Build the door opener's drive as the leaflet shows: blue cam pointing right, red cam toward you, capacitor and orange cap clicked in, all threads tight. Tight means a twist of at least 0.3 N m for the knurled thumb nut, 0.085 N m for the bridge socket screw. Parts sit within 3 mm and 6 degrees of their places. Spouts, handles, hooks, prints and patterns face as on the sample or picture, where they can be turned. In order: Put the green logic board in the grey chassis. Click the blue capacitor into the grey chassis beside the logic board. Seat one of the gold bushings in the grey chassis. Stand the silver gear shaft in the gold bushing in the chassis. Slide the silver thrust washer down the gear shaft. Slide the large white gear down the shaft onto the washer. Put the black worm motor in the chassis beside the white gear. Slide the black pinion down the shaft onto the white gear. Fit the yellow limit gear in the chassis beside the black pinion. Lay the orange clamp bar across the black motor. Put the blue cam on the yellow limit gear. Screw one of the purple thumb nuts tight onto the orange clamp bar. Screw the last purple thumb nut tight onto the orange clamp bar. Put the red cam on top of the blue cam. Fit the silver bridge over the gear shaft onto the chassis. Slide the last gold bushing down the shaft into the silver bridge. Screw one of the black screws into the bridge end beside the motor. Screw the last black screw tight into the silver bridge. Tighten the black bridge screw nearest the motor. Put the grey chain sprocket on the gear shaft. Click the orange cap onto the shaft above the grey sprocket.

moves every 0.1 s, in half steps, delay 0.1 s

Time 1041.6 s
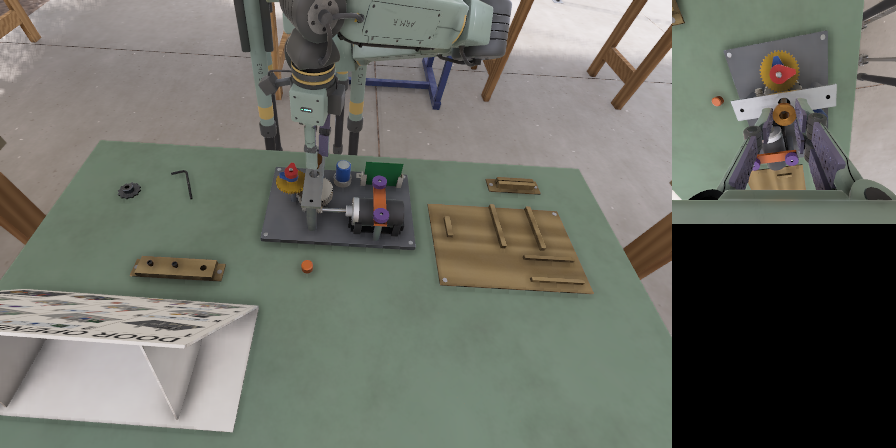C553 R495606368500600501521499598028e570569412

R500512500
R500512500
R500512500
R500510500e502496505
R500510500e501488509
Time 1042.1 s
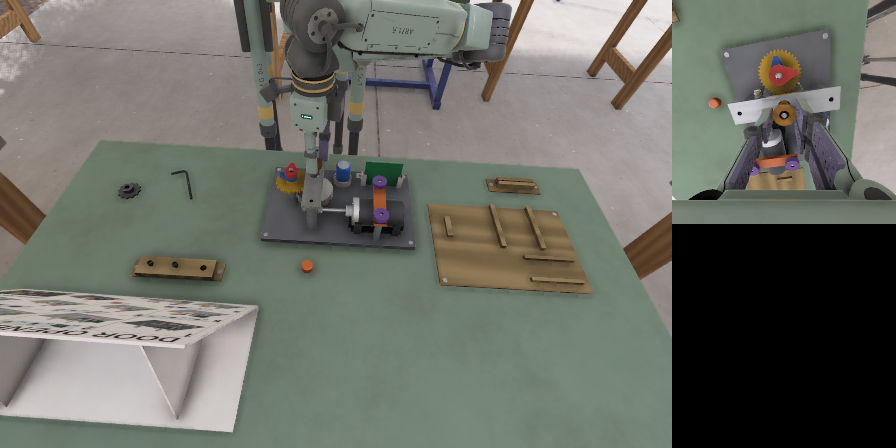C553 R495609368500600501521499598028e570570412

R500506500e501488509
hold
hold
R500502500
R500506500
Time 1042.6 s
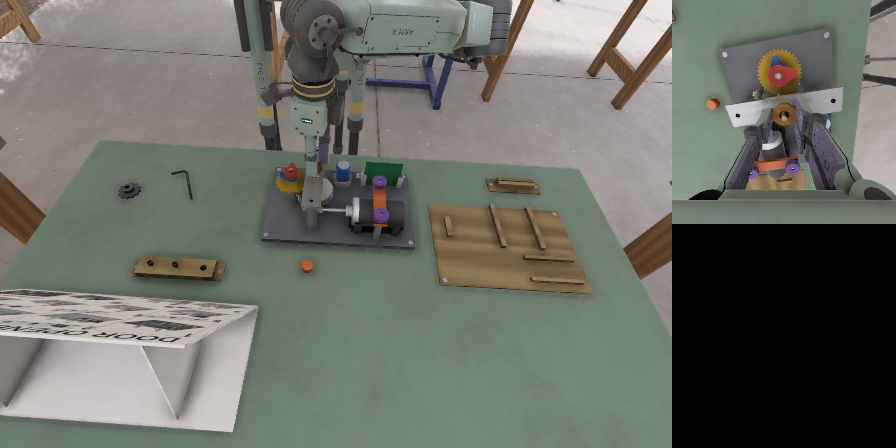C553 R495610368500600501521499598028e570569413

R500510500
R500512500
hold
R500504500
hold
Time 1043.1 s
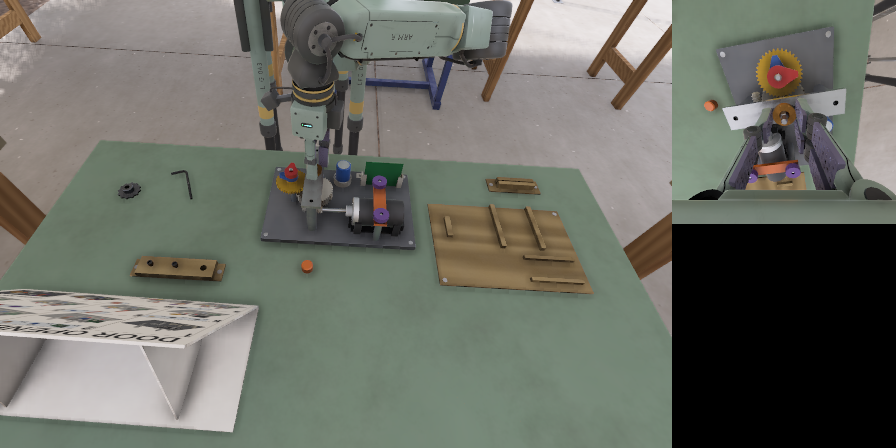C553 R495612368500600501521499598028e571570413

hold
R500502500
R500506500
R500510500
R500510500
R500510500
R500510500
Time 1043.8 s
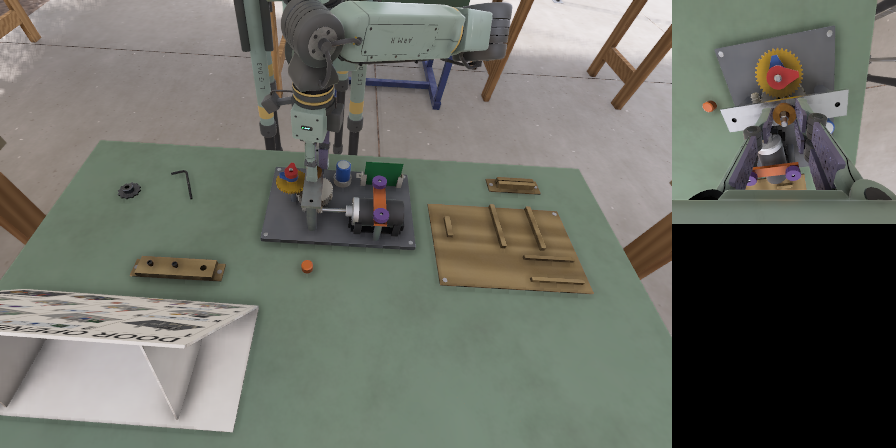C553 R495614368500600501521499598028e571570413

R500510500
R500514500
R500516500
R500520500
R500522500
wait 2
